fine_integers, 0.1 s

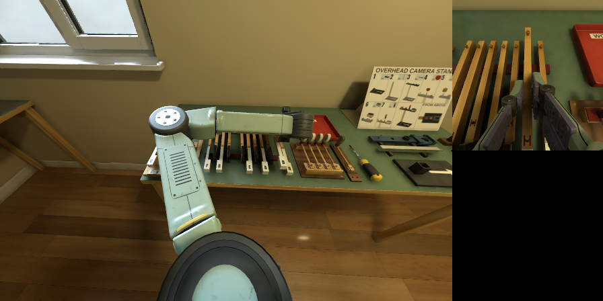R 763 -237 78, 73 -5 -68, -7 -100 0, 12. Camera 236 -2 517, 69 -1 -73, -2 -100 0
76349,-23682,7779,28569,-1009,12395,1184

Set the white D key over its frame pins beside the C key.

76498,-21485,10779,28565,-1014,12388,701
